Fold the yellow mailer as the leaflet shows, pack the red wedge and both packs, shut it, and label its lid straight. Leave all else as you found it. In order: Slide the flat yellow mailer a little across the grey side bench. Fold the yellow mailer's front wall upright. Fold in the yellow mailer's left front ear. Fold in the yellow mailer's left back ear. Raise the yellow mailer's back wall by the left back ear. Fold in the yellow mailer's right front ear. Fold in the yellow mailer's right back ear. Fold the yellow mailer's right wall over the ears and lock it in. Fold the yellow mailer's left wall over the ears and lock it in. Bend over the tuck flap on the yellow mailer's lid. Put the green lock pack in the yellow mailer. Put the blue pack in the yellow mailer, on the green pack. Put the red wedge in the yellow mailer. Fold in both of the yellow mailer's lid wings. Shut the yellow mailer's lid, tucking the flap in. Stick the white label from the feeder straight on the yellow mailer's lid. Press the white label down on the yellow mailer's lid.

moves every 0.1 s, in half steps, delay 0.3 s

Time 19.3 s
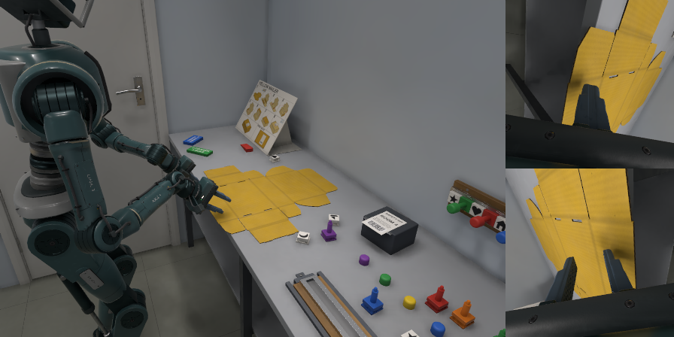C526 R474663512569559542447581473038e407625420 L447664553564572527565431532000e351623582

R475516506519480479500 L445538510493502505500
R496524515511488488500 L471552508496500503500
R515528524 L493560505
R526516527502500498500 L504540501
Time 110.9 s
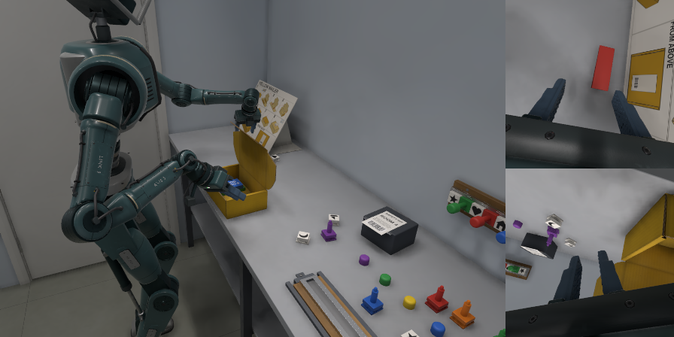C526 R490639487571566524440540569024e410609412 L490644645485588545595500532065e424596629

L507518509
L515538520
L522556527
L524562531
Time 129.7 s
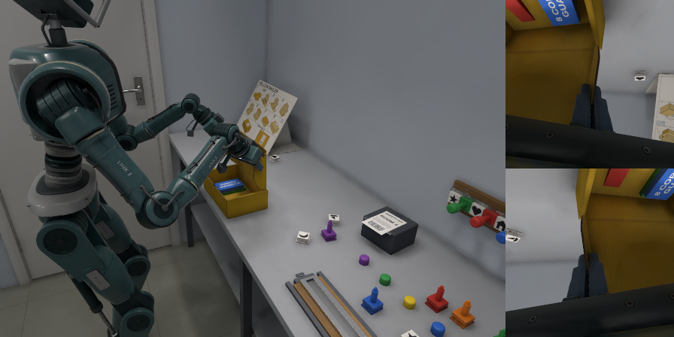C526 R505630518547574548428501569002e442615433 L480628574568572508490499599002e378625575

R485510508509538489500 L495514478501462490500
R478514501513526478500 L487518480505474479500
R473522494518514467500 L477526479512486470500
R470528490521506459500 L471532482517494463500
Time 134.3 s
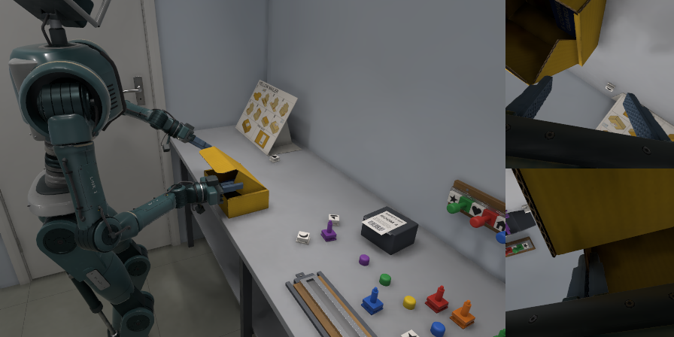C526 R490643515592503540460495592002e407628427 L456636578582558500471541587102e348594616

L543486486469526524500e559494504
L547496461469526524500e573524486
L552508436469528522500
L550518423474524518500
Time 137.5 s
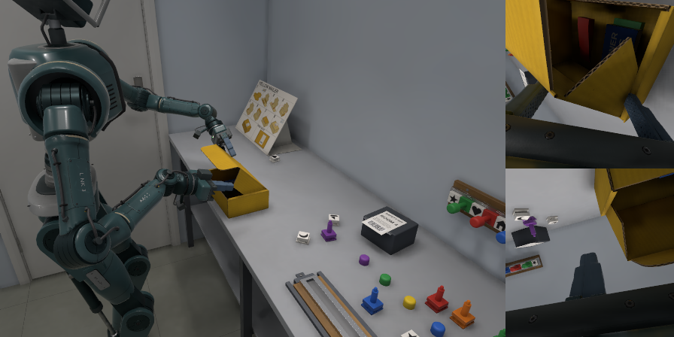C526 R483631493580536548450495587000e417611395 L480642561546570445481568570102e383596612

R450474604474482528500
R448500610477484523500e557520652
R447514612481486521500e538510644
R448518608482486519500
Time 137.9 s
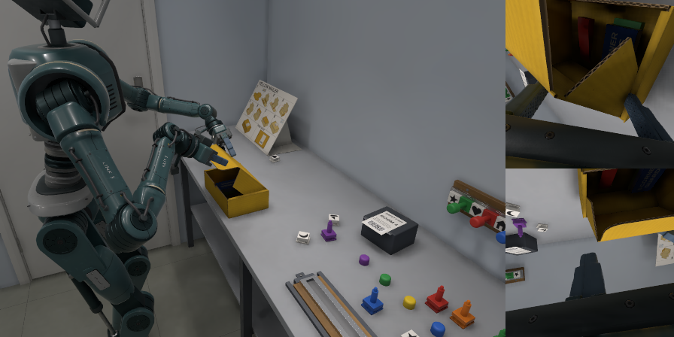C526 R477615505564561546440501580000e439608409 L480642561546570445481568570102e383596612

R453526599486488516500
R463532582489492512500
R474534558
R485530536
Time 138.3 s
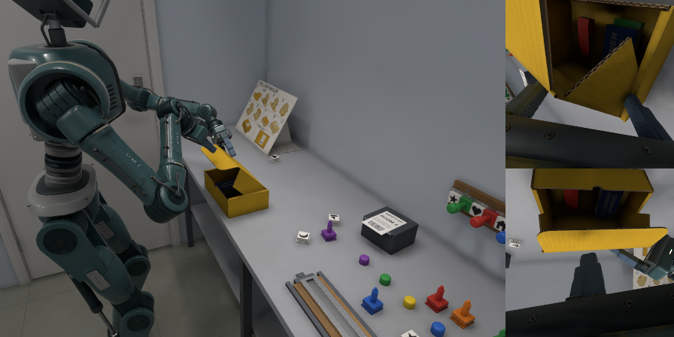C526 R465616527548577542431504572000e448611440 L480642561546570445481568570102e383596612

R494520517500500502500
R499508506
R502502502
hold
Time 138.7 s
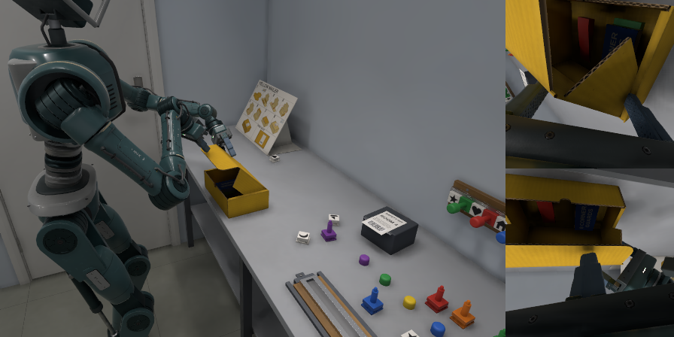C526 R459622540543581540428504570000e446612452 L480642561546570444481569570102e383596612

hold
hold
R504502501
hold
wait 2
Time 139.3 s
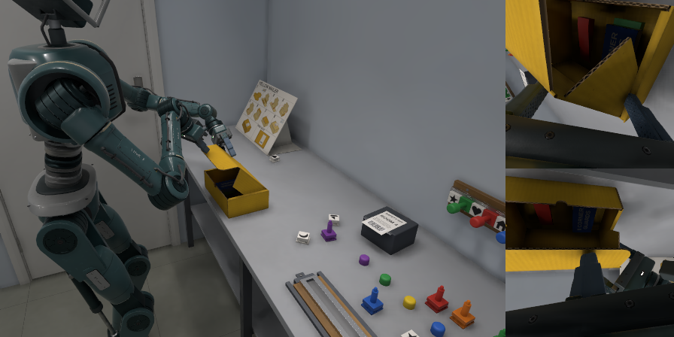C526 R459623541543581540428503570000e445613453 L480642561546570445481568570102e383596612

R504514501502500498500
R504526501503502494500
R506538501506504487500
R511542505509506479500
R515544506511506474500
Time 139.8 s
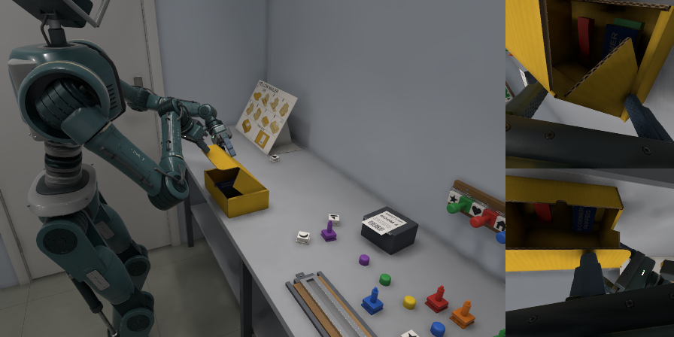C526 R459624541543581540428503570000e445613452 L480642561546570445481568570102e383596612

R519542509513506474500
R526538511514506472500
R530534512516506470500e488508487
R530526512514508470500
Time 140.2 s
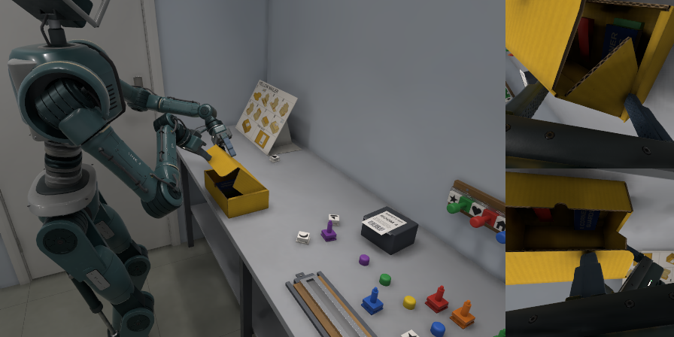C526 R461632542555571543432509573000e442616448 L480642561546570445482568571101e383596612

R526520511513506474500 L497522494501502504500
R515518506507504481500 L498530488516502512500
R506516503505504489500 L502538484533500520500
R500518500503502495500 L500540488535500519500
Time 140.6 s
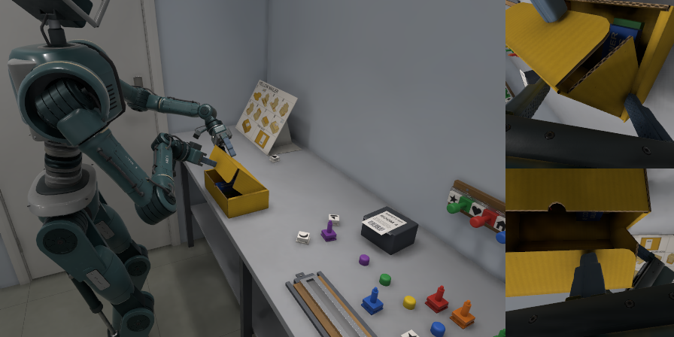C526 R465638544571552547438514577000e438618445 L480642561546570445482568571102e383596612

R497524496 L497536492528502516500
R497528496 L497534494522502513500
R498528498 L497534494520502511500
R498526498 L495534495517502510500
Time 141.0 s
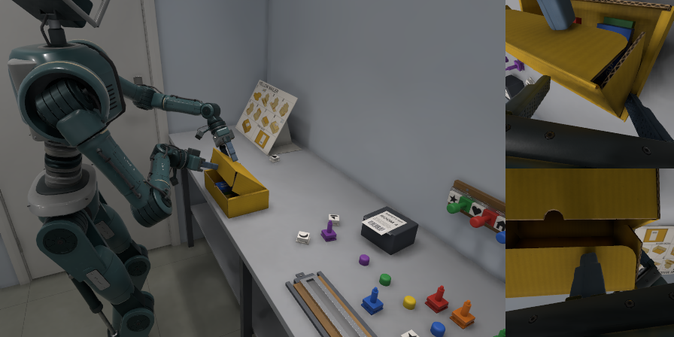C526 R466641545577543548441517579000e436620444 L481644560539583459475552582103e391594610

R495524497 L495534495515502510500
R495520497 L495534495514502510500
R493516495e498500498 L495534495514502510500
R485508492e497500494 L495534495514502510500
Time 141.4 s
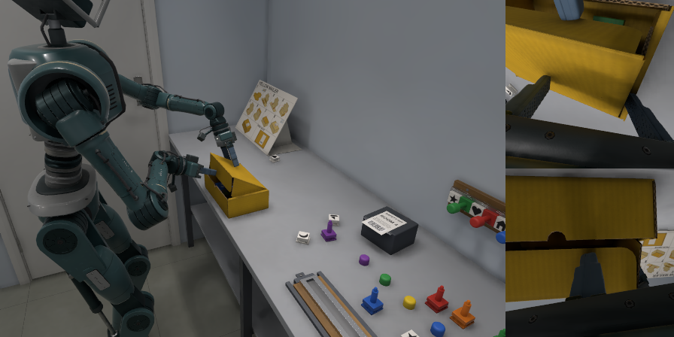C526 R464647544577543548441517579000e433621443 L481646559532591473472537589103e397593607

R476498489 L495534497513500508500
R470498486 L495532497513500506500
R470500484 L495530497511500507500
R483500490
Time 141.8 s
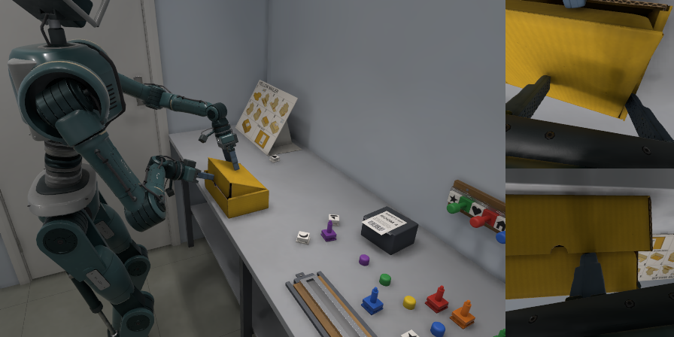C526 R461650542577543548441517579000e432622442 L481648558527594481471527592103e402592605

hold
hold
hold
R509492479 L494506497
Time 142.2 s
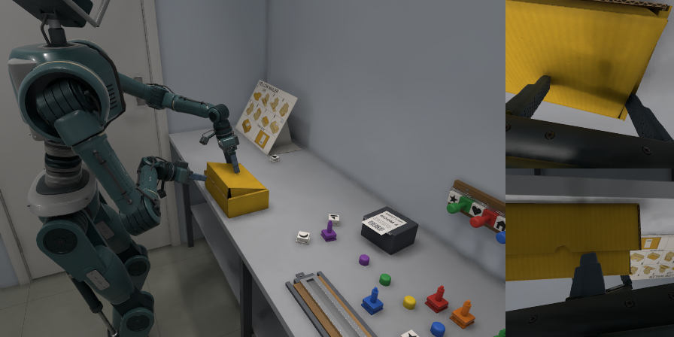C526 R455650539577543548441517579000e429623439 L481649558524596488470519594103e405591603

R518480455 L491484493500500502467
R525472434e523480434 L485456482504498499500
R528466424e526472426 L480430468510498497500
R531464419e523466418 L464432444517498494500
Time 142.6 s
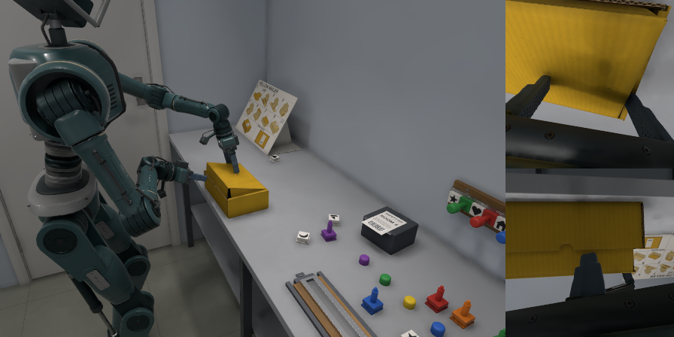C526 R457649537577543548441517579000e430623438 L481649558523597488470518594102e405591603

R531464419e517462419 L454448428525498493500
R527470432e513464432 L459490437522498495500
R521476447e507470447 L476528459514498496500
R512488472e504482471 L489554479
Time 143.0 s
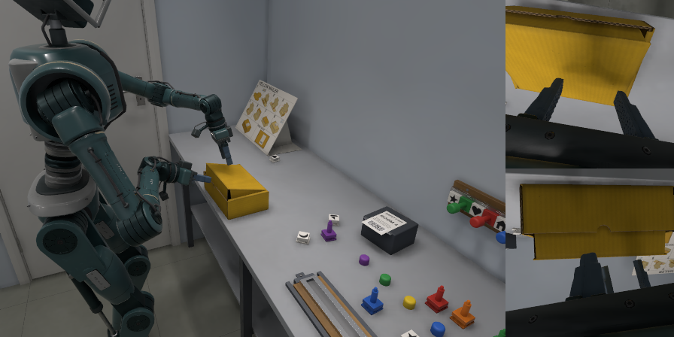C526 R463641521576543548441516579000e435617422 L475636549526597497470511595070e407589603

R505496489 L494558487
L497552492e495514493
L499546494
L502538498
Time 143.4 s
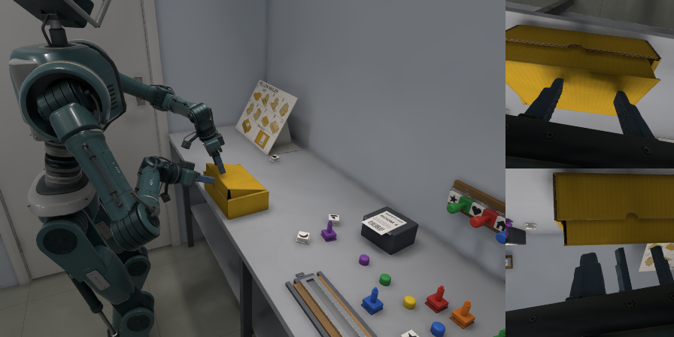C526 R466637511576543548441516579000e437611411 L470642541528596506468503595070e410591597

L500532500
L500524500
L500518500
L500512500
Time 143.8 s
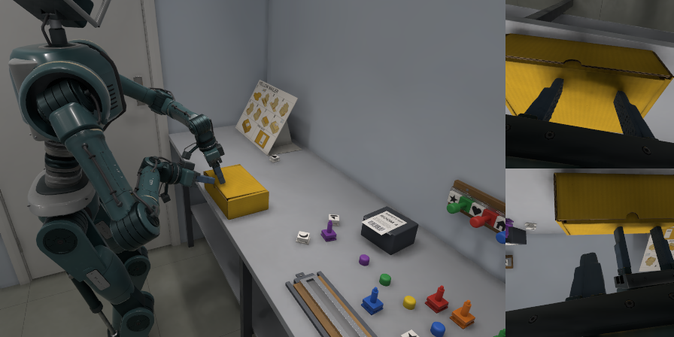C526 R466637511576543548441516579000e437611411 L470651540528596506468503595070e409594596

hold
L500512500
hold
hold
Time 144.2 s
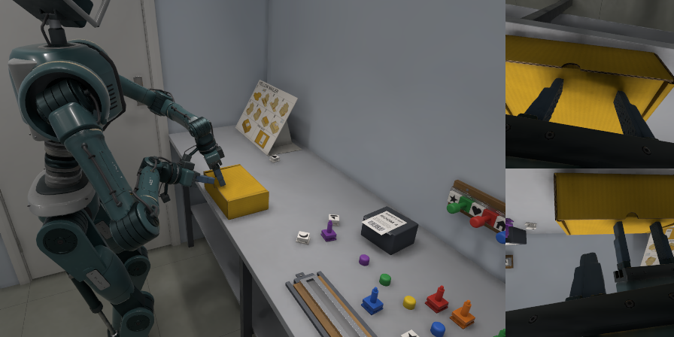C526 R466637511577543548441517579000e437611411 L470652540528596507469502595070e409595595

R532502480485496492536 L498482502
R563504457468492484500 L491456511501504496500
R592504435455490480500 L469446543515512478500
R601504424449488479500e538432456 L439458571527522462500
R607504415447488481500e534426453 L417472588529534460500
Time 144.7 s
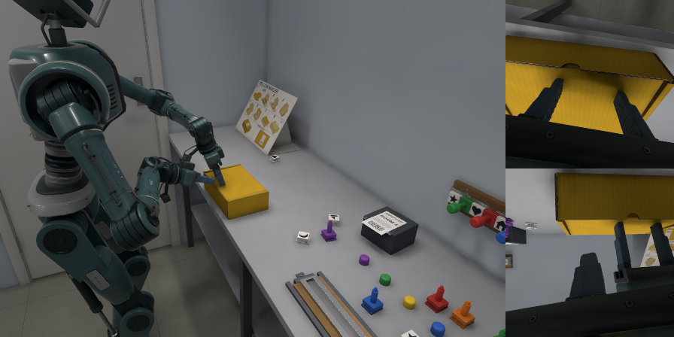C526 R468638510577543547441520578000e437610410 L470651540528596507469502595070e409595595

R605506411450490487500e524428456 L410482591527544464500
R600506406454494490500e517434459 L410488593532546469500
R598502404457494494500e511438464 L415490590539544473500
R598500402457496498500e510442470 L434494576538536481500
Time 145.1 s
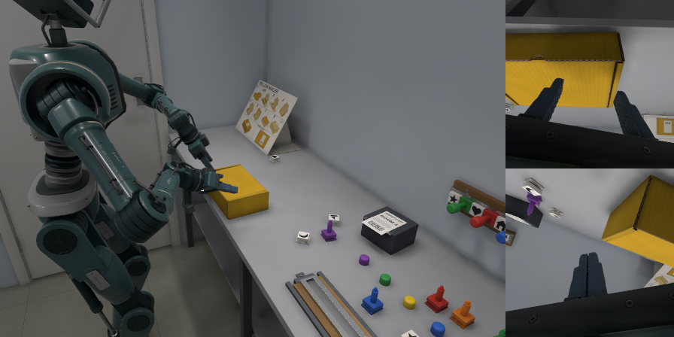C526 R489639495580546538440554559005e445597401 L459642552549586515483493598070e396590610

R598496402458498502500 L454496559532528485500
R593494400460498503500 L477498536519516491500
R593490400464494503500 L494500515508504497500
R592492403470486502500
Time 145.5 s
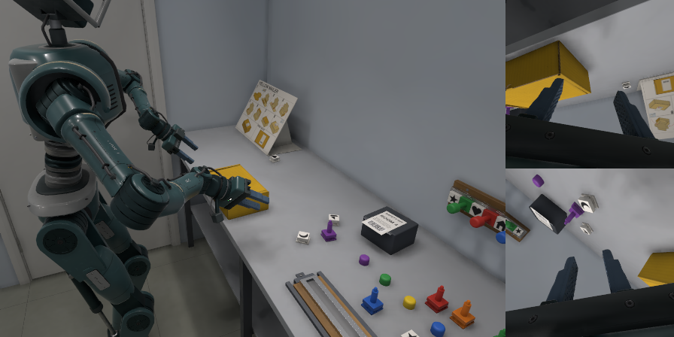C526 R510639475581553526441573536036e448583393 L441640570569570515510469595070e369579624

R590492403474480502500
R587488401480480499500 L500500500500500500500
R583484400483482496500e505464493
R580482392485492492500
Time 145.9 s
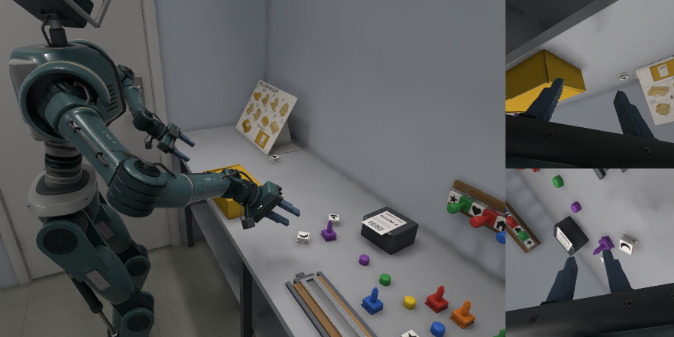C526 R530638455579559516439578512036e449574389 L439639574573566517515461591070e363576626

R574480391488502486500
R559484403492506485500
R546486423494506489500
R527492458497506492500
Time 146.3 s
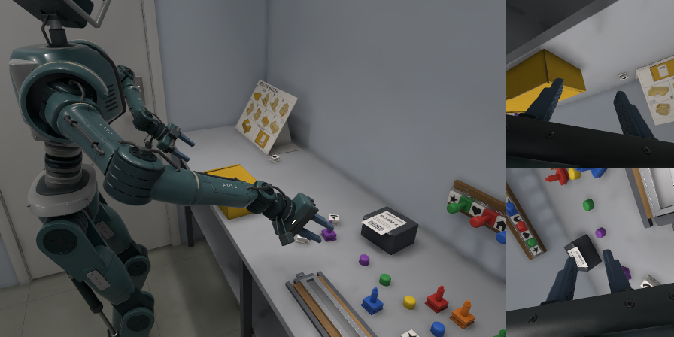C526 R548635434579559517441580495036e449567387 L439639574573566517515461591070e363577626

hold
hold
R500498500
hold
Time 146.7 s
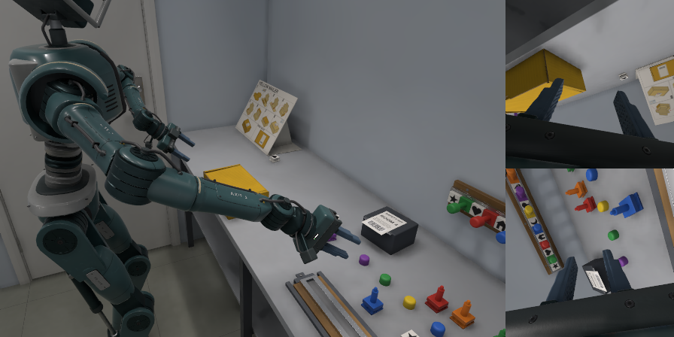C526 R558632418584553511447585494036e449568388 L439639574573566517515461591070e363576626

hold
R498498500
hold
L500502498
hold
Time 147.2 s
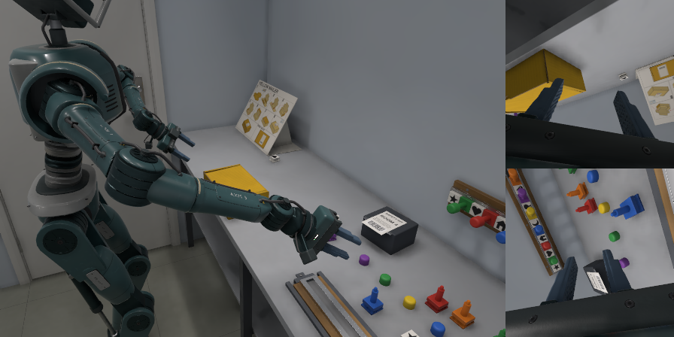C526 R558633417584553511448585494036e449569388 L439639574573566517515461591070e363577626

hold
hold
B500499502
B498494509
B496488519
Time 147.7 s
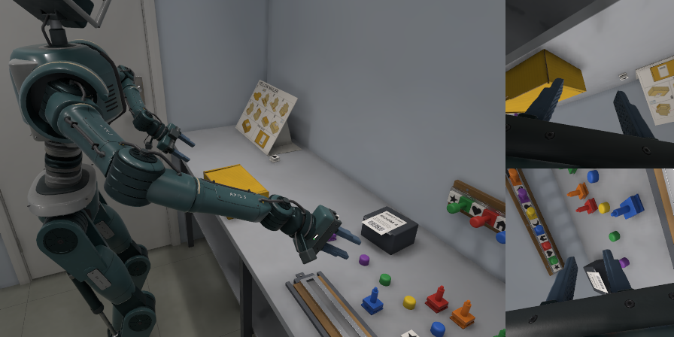C526 R558632417584553510448585494036e449568388 L439640574573566517515461591070e363577625

B494481529
B493475537
B492470544
L500500500 B491466550
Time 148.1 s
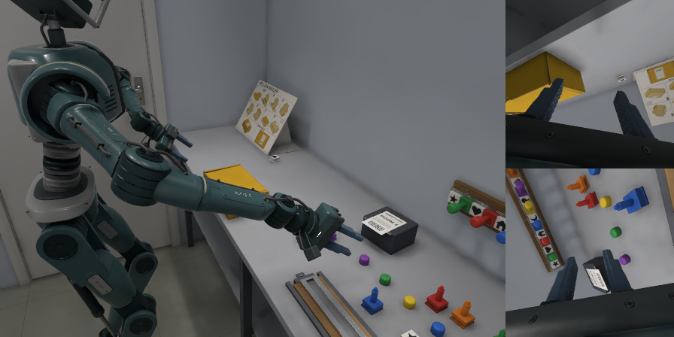C526 R561632421584553514448585492036e452568387 L436640573572566519512461591070e360577623

B490464554
B490464555
B490464554
B490465553
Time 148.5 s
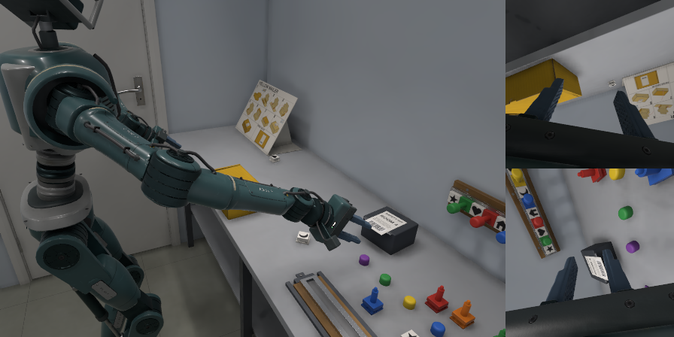C526 R570632434581553525449585485036e465568386 L426640568569566529500461592070e345577609

B491468549
B492472543
B494477535
B495482527
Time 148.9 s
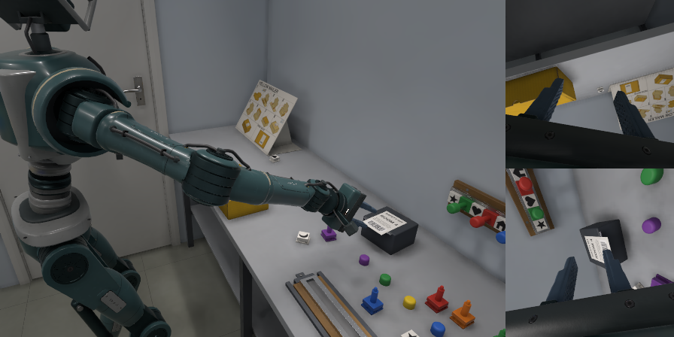C526 R578632451576553537452585477036e482568388 L414640561564566539485461591070e328577588

B497489517
hold
hold
hold
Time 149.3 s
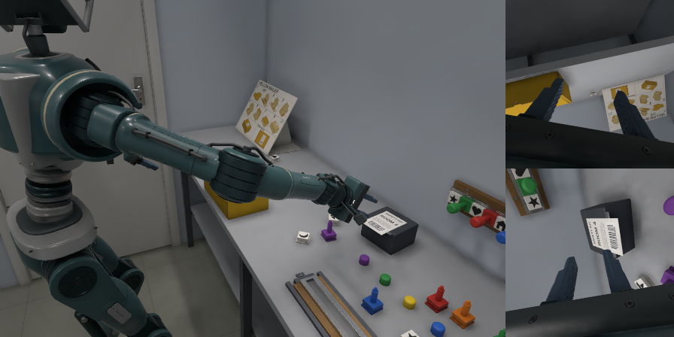C526 R581632462573553544455585473036e494568390 L408640556560566545477461589070e319577573

hold
hold
R500524500502500498500
R502548502503500494500
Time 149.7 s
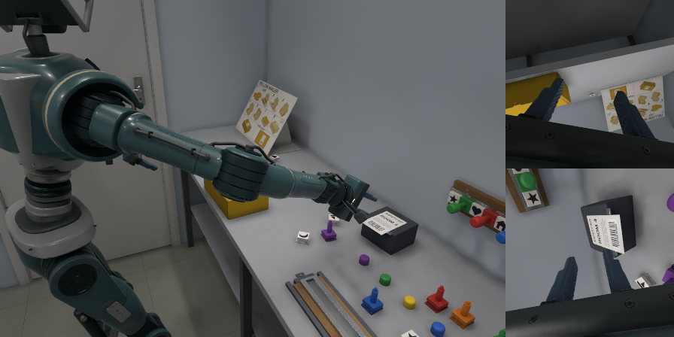C526 R581632463572553545455585473036e495568391 L408640556559566545476461589070e318577571

R503572504503500492500
R507578505505500491500
R515566508505500493500
R524548513503500494500
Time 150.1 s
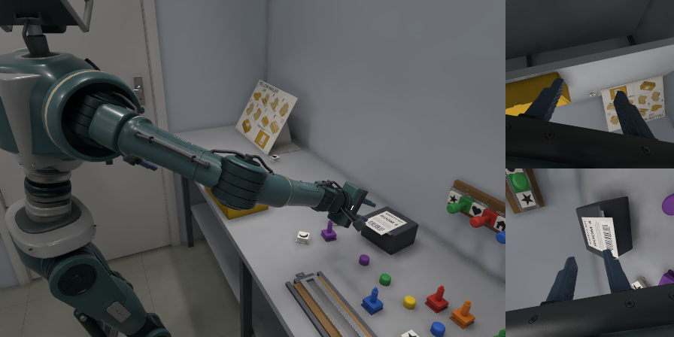C526 R582639463574550545457587474036e494573392 L408640556559566545476461589070e318577571

R533524518
R533512520
R531496518500502500500
R522498515
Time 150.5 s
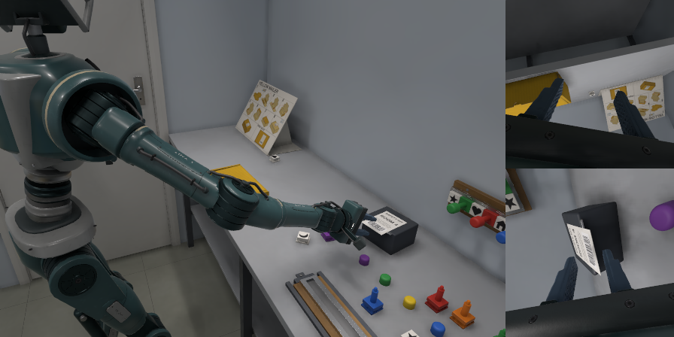C526 R585651465576545547461589476036e490589399 L408640556559566545476461589070e318577571

R513498508
hold
hold
R500498500500500500494
